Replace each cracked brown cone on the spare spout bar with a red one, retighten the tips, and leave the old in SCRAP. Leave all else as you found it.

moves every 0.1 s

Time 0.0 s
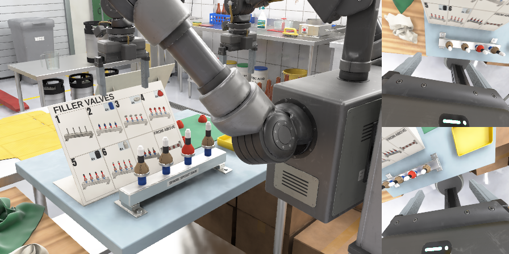C522 R537579553500600500581500559110e605501545 L458575496500600500580500560110e475509436

hold
R500498500 L500498500
R500493500e500493500 L500493500e500493500
R500485500e500485501 L500485500e500485500
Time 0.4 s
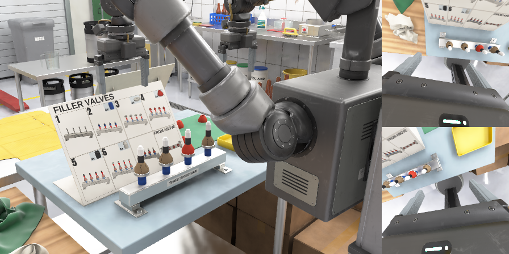C522 R537577553500600500581500559110e605500545 L457573496500600500580500560110e475508436

R501479500e500479500 L501478500e500479500
R501474500e501477498 L501474500e503476501
R501474500e501477497 L501474500e503476501
R500477500e500478499 L500476500e501478500
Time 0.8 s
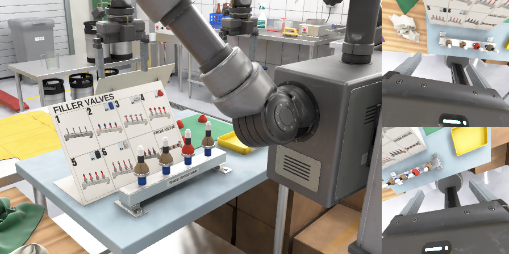C522 R537568553500600500581500559110e606491545 L458564496500600500580500559110e476499436

R500479500e500479500 L500479500e499479500
R500479500e500479501 L500480500e499479500
R500478500e500478500 L500478500e500478500
R500477500e500478500 L500477500e501477500
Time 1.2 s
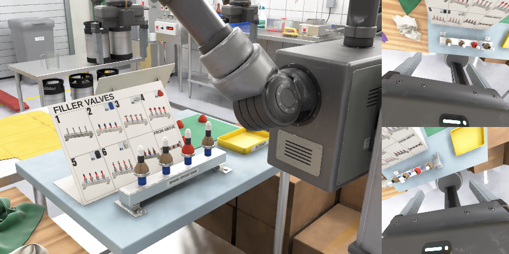C522 R537558553500600500581500559110e606482545 L457554496500600500580500560110e476490436

R500477500e500478499 L501477500e500478500
R501479500e500479501 L501479500e499479500
R500480500e500479501 L500480500e499479500
R500482500e500479502 L499482500e498480499
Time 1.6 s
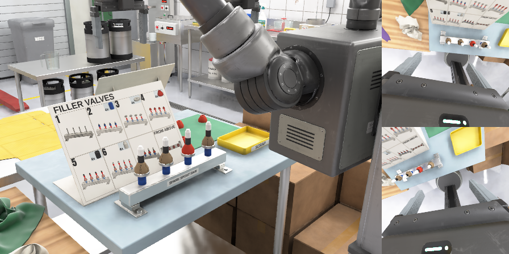C522 R537549553500600500581500559110e606473545 L458545496500600500580500559110e476481436

R500487500e499482503 L500487500e496484498
hold
L500498500
hold
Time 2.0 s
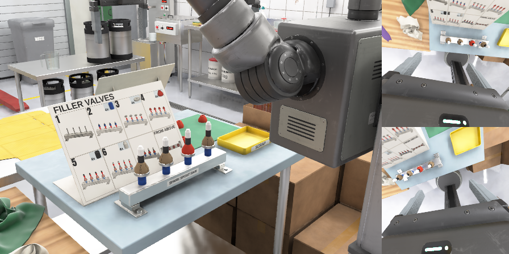C522 R537547553500600500581500559110e605468546 L457543496500600500580500560110e474477436

hold
hold
B500500501
B500500510
B500500525
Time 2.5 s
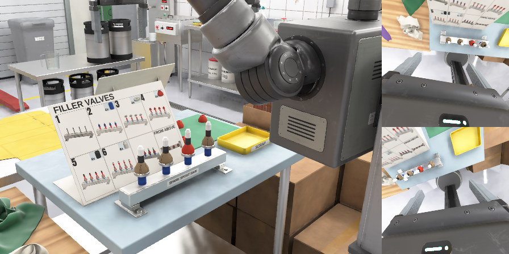C522 R536547553500600500580500560110e605468545 L457543495500600500580500560110e475477435

R499499499 L499500498 B500500543
B500500557
R498499496 B500500565
L500500497 B500500567
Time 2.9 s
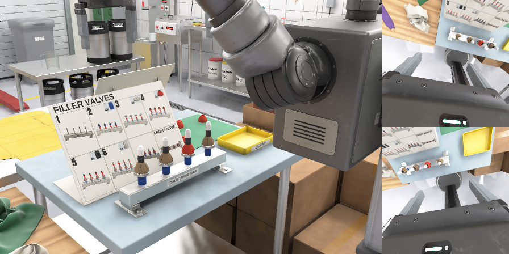C522 R522547542500600500570500571110e591468545 L453543473500600500570500572110e480477416

B500500562
B500500553
B500500537
R501500503 L501499503 B500500519
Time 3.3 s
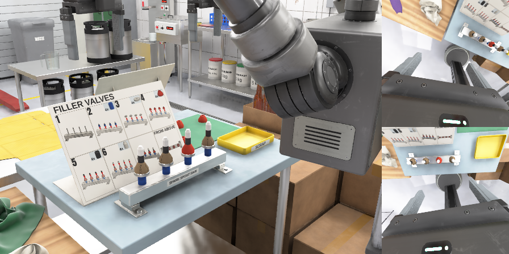C522 R510547529500600500558500581110e578468543 L452543450500600500558500581110e487477398

hold
R501500503 L500500504
hold
hold
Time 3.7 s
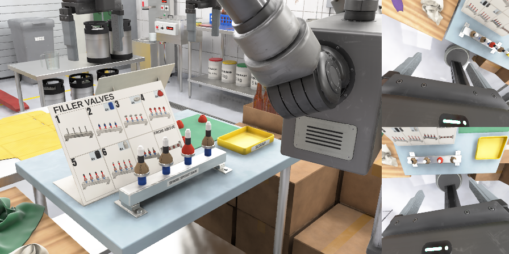C522 R510547529500600500558500582110e577468543 L452543449500600500557500582110e488477397

hold
R502502502500506500500
R505506506500515500496
R509511512500527500500
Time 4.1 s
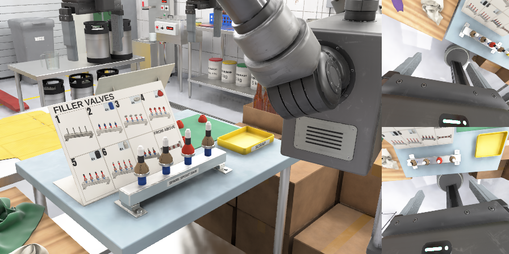C522 R510548529500600500565500576110e577469545 L452543449500600500557500582110e488477397

R513514517500538500493
R516518521500547500500
R517520522500552500496
R517521522500554500500
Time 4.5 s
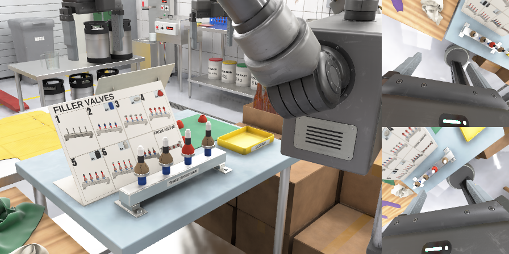C522 R517555537500600500597500522099e579473558 L452543449500600500557500582110e488477397

R517520522500553500497
R517520523500554500500
R517520523500554500497e509514528
R518520522500554500500e510514526
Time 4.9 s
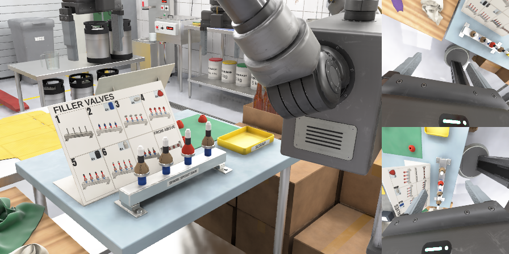C522 R522562545500600500590500457093e582480571 L452543449500600500557500582110e488477397

R518521522500554500496e510515526
R517520522501554500500
R517521522501554500497
R517521522500554500500
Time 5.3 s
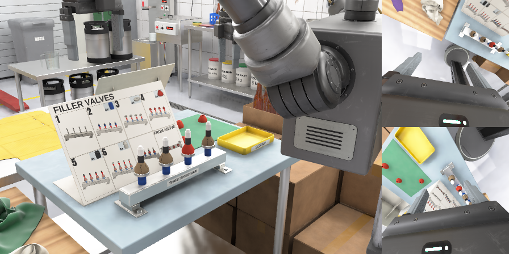C522 R531572556500600500524500403086e586486582 L452543449500600500557500582110e488477397

R518521523500554500496e513517523
R518520523500554500500e514515520
R517520522500554500497e514516519
R517520521500554500500e514517519
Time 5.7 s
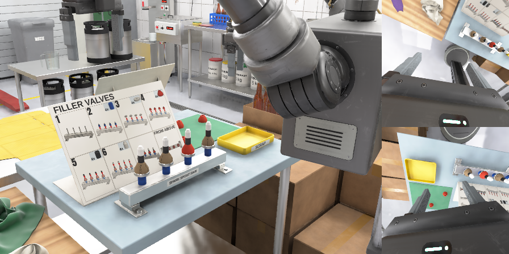C522 R538581565500600500448500414079e592494591 L452543449500600500557500582110e488477397

R517521522501554500497e515517518
R517521522501554500500e516518519
R517521522500554500496e516518517
R518520522500553500500e517517516
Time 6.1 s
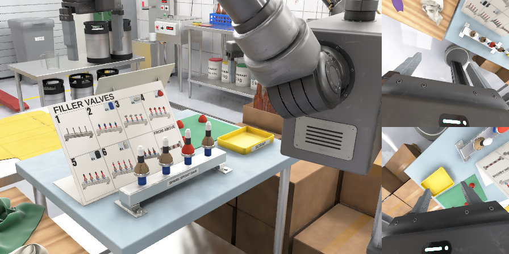C522 R545590574500600500403500475072e598501599 L452543449500600500557500582110e488477397

R518521523500554500497e518518515
R517520522501554500500
R517521522501554500496
R517520522500554500500
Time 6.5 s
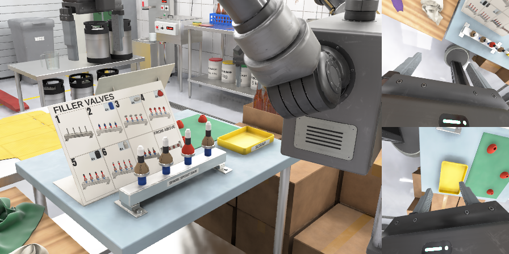C522 R552599583500600500413500550065e606509605 L452543449500600500557500582110e488477397

R517520522500553500500e520519512
R516518520501549500500e516514508
R514516517501542500497e514511506
R509511512500530500500
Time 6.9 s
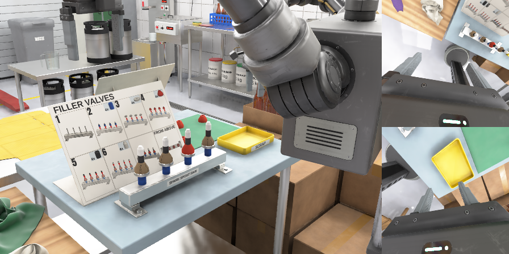C522 R559606592500600500466500594062e613516609 L453543449500600500557500582110e488477397

R505507507500519500500
R503503503500509500500
hold
hold
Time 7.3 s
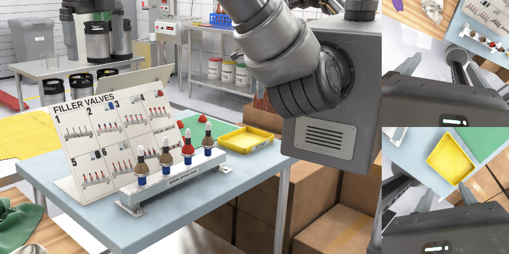C522 R561608594500600500483500599062e615518610 L452543449500600500557500582110e488477397

hold
R500500500
hold
L499499497501501500500
L496497491502502500500
L492495480505503501500
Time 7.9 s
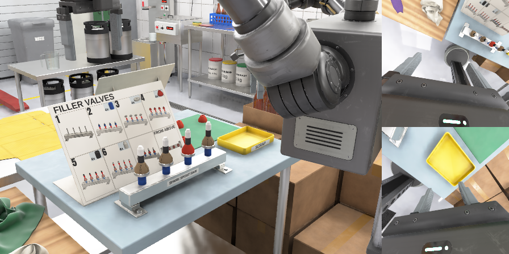C522 R561608594500600500483500599062e615518610 L451542447500600502559498581110e488477396

L488493469508505501500
L485493460510507502500e510509456
L484495453512510503500e513513449
L485500448515512504500e513522441
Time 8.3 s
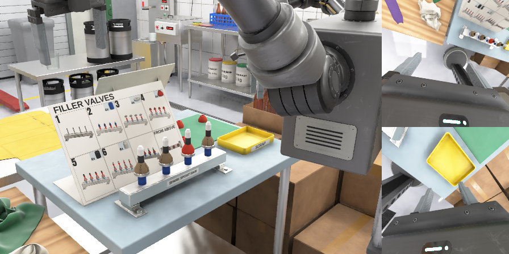C522 R560608594500600500483500599062e615518610 L445540430498598518568488572110e491481378

L487507447517515504500e513532437
L488516449518517506500e511541439
L489524455519520508500e509549443
L491532464520522509500e505556450
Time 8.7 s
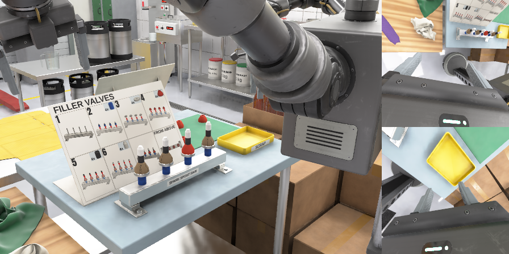C522 R561608594500600500483500599062e615518610 L440547410498589545586478547110e496498353

L493537477520523510500e501561459
L494540491520524512500e496564469
L495541504519524513500e492564479
L495539515518523514500e488560489
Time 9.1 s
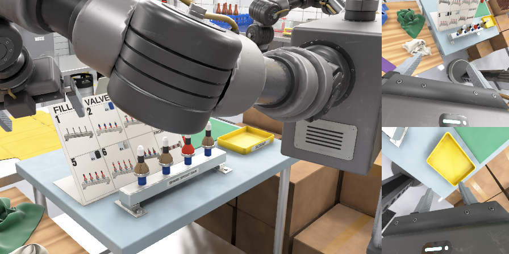C522 R561608594500600500483500599062e615518610 L438564407504572569599486509110e494524339

L497533522516521514500
L498528526515520513500
L500522527513517512500
L500516524510513510500e487530507
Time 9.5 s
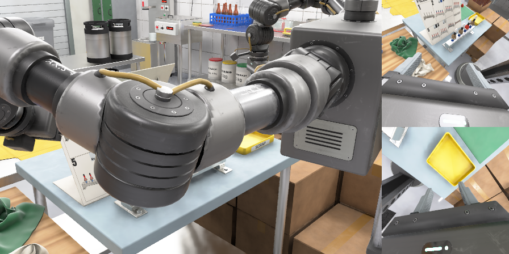C522 R560608594500600500483500599062e615518610 L437575418513558580598505481110e489543339

L500509519507509507500
L500505511504505504500
Le498503501
hold
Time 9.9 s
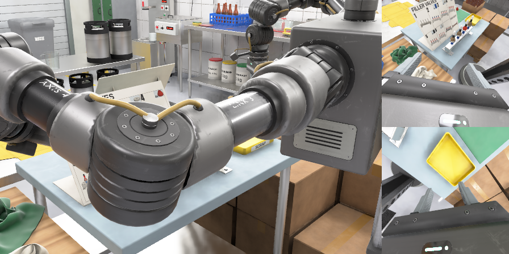C522 R560608594500600500483500599062e615518610 L437577422515555582596511475110e486550342

L501499499500500500500
hold
L500500500
L500501502501501500500
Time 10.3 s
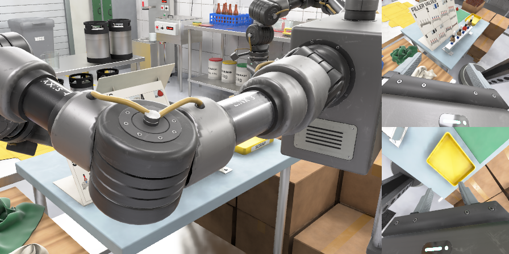C522 R560608594500600500483500599062e615518610 L437577422515555582596511475110e486549342

L500502505502502502500
L500504510503504504500
L501507516505507506500e493513507
L502509524508510508500e490518510
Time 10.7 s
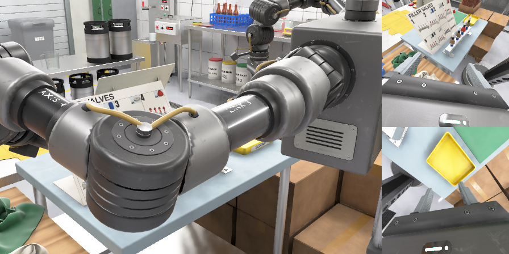C522 R561608594500600500483500599062e615518610 L438578426517552584594518470110e484552343

L503509531510513510500e486521515
L504509539511516513500e482523522
L507508547513518516500e478523526
L510506555515520518500e477523532
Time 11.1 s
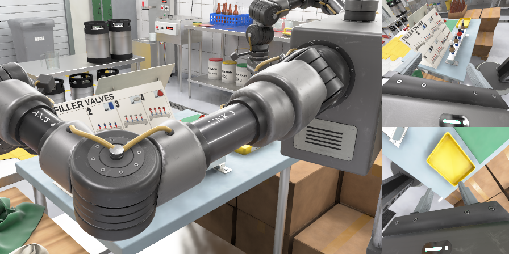C522 R560608594500600500483500599062e615518610 L440582444530541586577543453110e477561351

L514503562517522521500e476522538
L519499569519524523500e473519546
L526494576521526526500e471514553
L532489579522527528500e471507559
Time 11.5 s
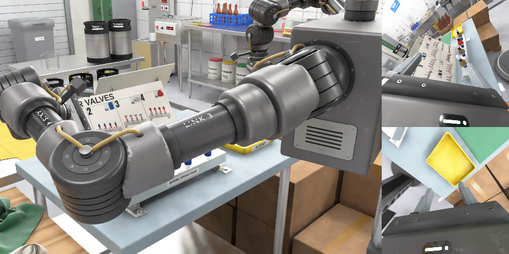C522 R560608594500600500483500599062e615518610 L449582473548530582538578450110e465569370

L540485581523529531500e472498566
L548481581524531532500e475486571
L556479578525532534500e478476574
L563479573526533535500e484469576
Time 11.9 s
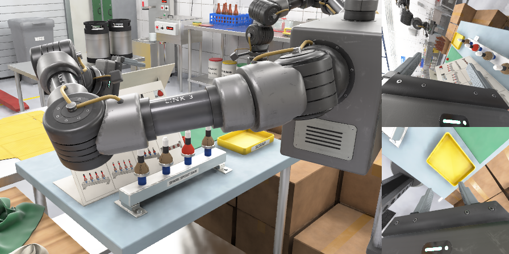C522 R560608594500600500483500599062e615518610 L470574506569531566478595478110e455564400

L566481565526534536500e492461576
L569484558526535536500e499453576
L569489549525536536500e508446573
L566495540523537536500e516442569
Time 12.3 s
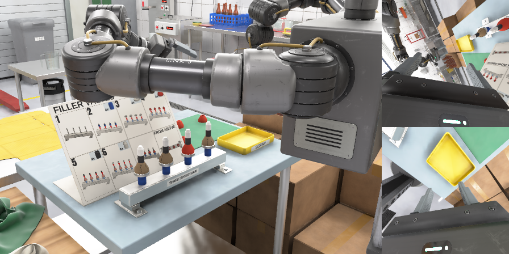C522 R560608594500600500483500599062e615517610 L498569529576549542437569534110e454546431

L561501532522538536500e526438565
L553507525520537534500e533439557
L543511518517537533500e540440551
L532514512514536532500e545444544
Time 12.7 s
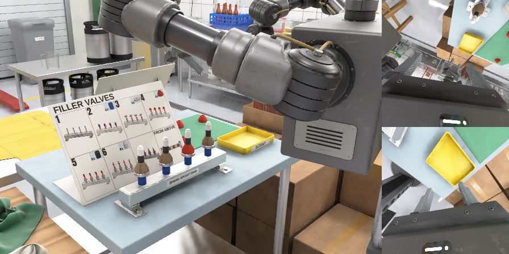C522 R561608594500600500483500599062e615518610 L519572539562576520446523581110e467520456

L523515508512535531500e549448539
L513515506509533528500e549455532
L505514504506531526500e550460527
L498511502504528524500e549466522
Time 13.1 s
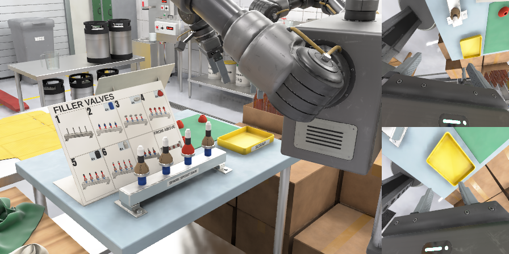C522 R561608594500600500483500599062e615518610 L524578541534594507487498599110e488501470

L494508501503526522500e546472518
L491506501501522519500e541478514
L490504500500518517500
L490502500499515514500
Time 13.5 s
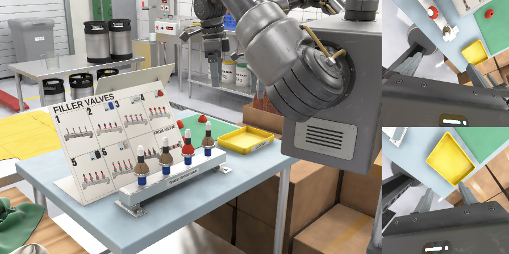C522 R561608594500600500483500599062e615518610 L521580542512599502515496599110e505491476

L491500500499512511500
L493500500499508507500
L496500500500504504500
hold
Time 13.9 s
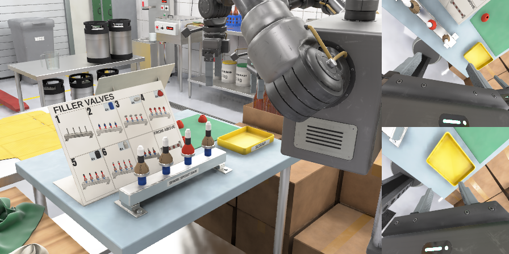C522 R561608594500600500483500599062e615518610 L518581542500600500528500596110e512489478

hold
L500500499
hold
L500500500500500500494
L500504500500502500500
L499510500500504500479
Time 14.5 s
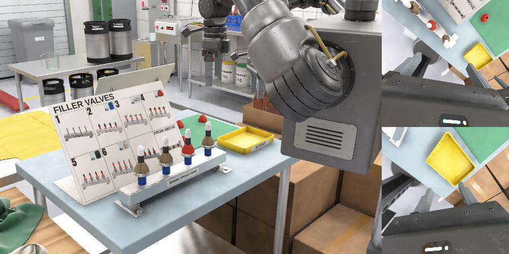C522 R561608594500600500483500599062e615518610 L518581542500600500529500596110e512489479

L498519500500506500500
L496527501500509500473
L495534501500511500500
L495537501500512500476
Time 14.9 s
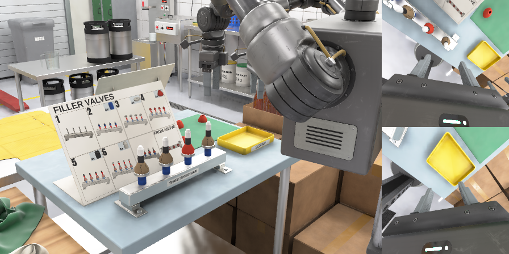C522 R561608594500600500483500599062e615518610 L516592542500600500540500591069e510494482

L496537501500512500500e491523512
L497535501500511500488e491524512
L497533501500509500500e493523511
L497531501500506500500
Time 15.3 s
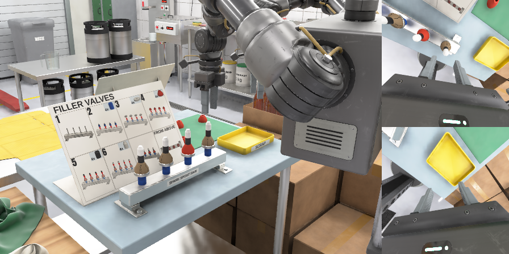C522 R561608594500600500483500599062e615518610 L515607543500600499554500584042e507504487

L499528500500503500500
L499525499e493519507
L500520499e492518505
L500515500e493515503
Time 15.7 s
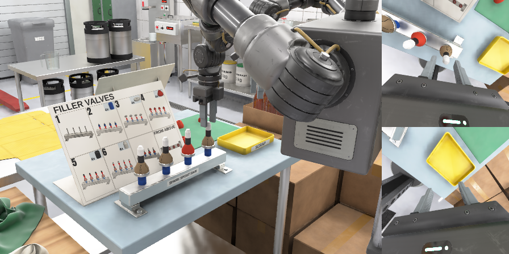C522 R561608594500600500483500599062e615518610 L514616543500600499557501583042e505512490

L500509500e496509502
L500505500
hold
hold
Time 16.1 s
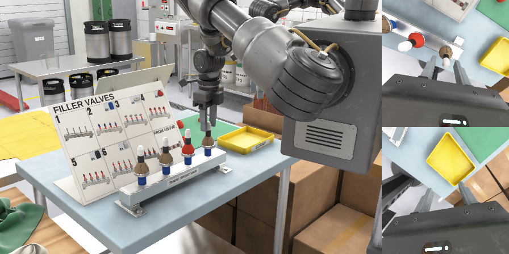C522 R561608594500600500483500599062e615518610 L515620543500600499556500583042e504514491

hold
hold
L500500500500501500484
L500500501500499500466
L500500501500492500500
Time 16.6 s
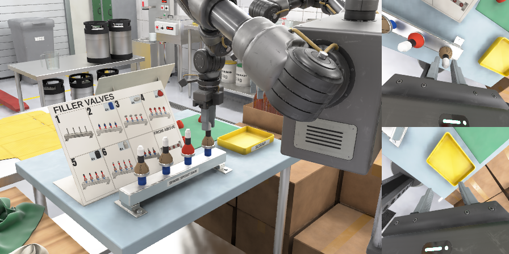C522 R561608594500600500483500599062e615518610 L515620543500600499555500583020e504514491

L500500500500483500500
L500500500500467501500e487514498
L500500500500452501500
L500500500500443500500
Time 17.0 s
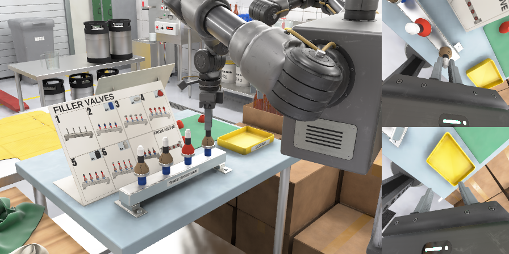C522 R560608594500600500483500599062e615518610 L515620543500600499506501600016e500519490

L500500500501442500500
L499500500501443500500
L499500500500443500500
L499500500500443500500
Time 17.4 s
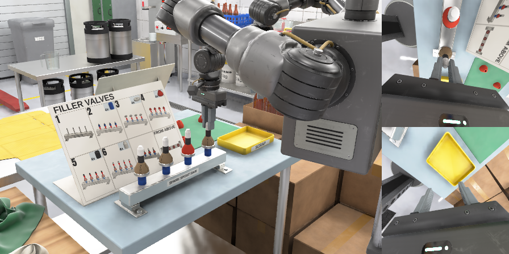C522 R561608594500600500483500599062e615518610 L515620543500600499430500571016e496525490

L499500500500444500500e494512499
L499500500500443500500
L499500500500442500500e496511500
L499500500500443501500e499503500
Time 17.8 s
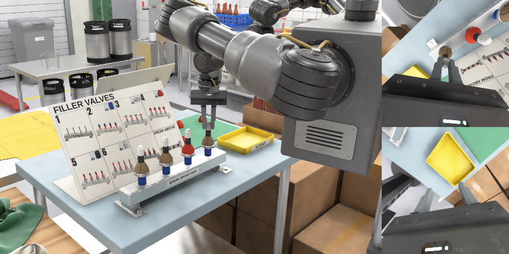C522 R561608594500600500483500599062e615518610 L515620543500600499400500498016e493530490

L499500500500443501500e501498500
L499500500500442501500e501498500
L499500500500443501500e500501500
L499500500500444501500e500500500
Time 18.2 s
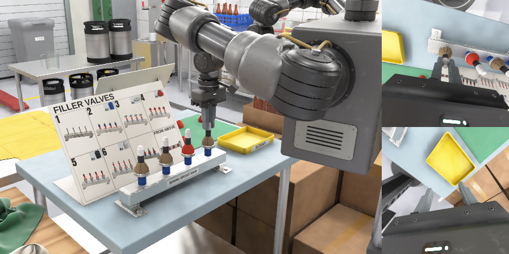C522 R561608594500600500483500599062e615518610 L515620543500600500433500425016e493530490

L499500500500443501500e500500500
L499500500500442501500e501498500
L499500500500443501500e501498500
L499500500500443501500e501498500
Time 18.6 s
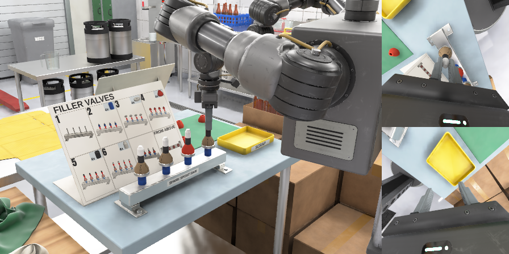C522 R561608594500600500483500599062e615518610 L515620543500600500510500400016e493530489

L499500500500442500500e501497500
L499500500500443500500e500500500
L499500500500443500500e501500501
L499500500500443500500e501500501
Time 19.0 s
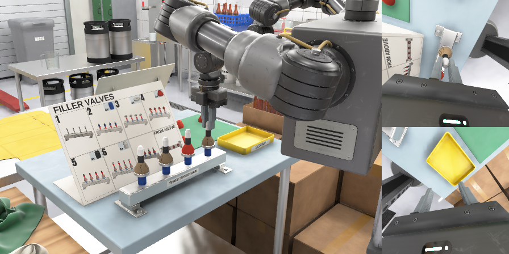C522 R561608594500600500483500599062e615518610 L515620543500600500579500439016e493530489

L499500500500443500500e501500501
L499500500500442500500e501500501
L499500500500443500500e500503501
L499500500500444500500
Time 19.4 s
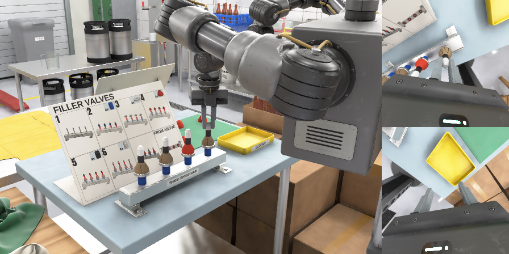C522 R561608594500600500483500599062e615518610 L515620543500600500599500517016e493530489

L499500500500447500500e500503501
L499500500500465500500
L499500500500486500500
hold
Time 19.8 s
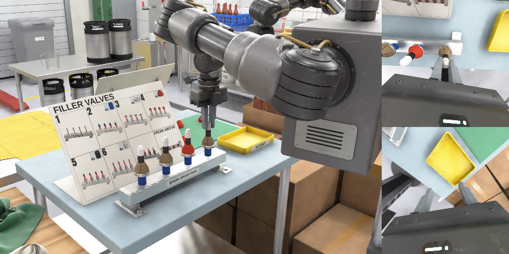C522 R561608594500600500483500599062e615518610 L515620543500600500583500555016e493531489

hold
L499500500500524500515e504492501
L499500500500547500509
L500500500500558500500
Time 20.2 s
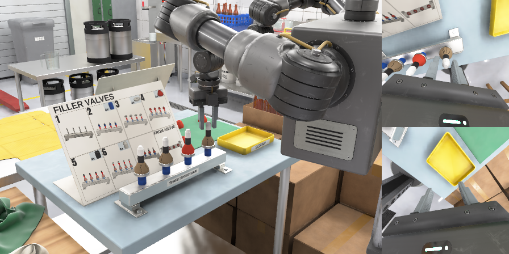C522 R561608594500600500483500599062e615518610 L514620543500600500599500516025e494529489

L501500499500559500500e508484501
L501500499500558500500
L501500499500557500500
L500500500500557500500
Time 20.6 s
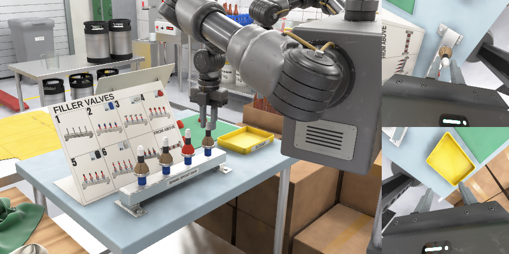C522 R561608594500600500483500599062e615518610 L515620543500600500578500438024e497523490

L500500500500558500500
L500500500500559500500e503496501
L500499500500558500500e500500500
L500500500500558500500e499502500
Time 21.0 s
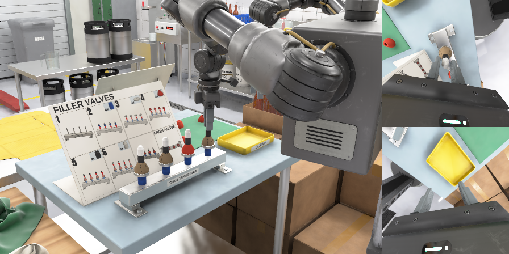C522 R561608594500600500483500599062e615518610 L515620543500600500506500400024e498521490

L499500500500558500500e500500500
L500500500500558500500e500500500
L500500500500558500500e500499500
L501500499500558500500e500500500
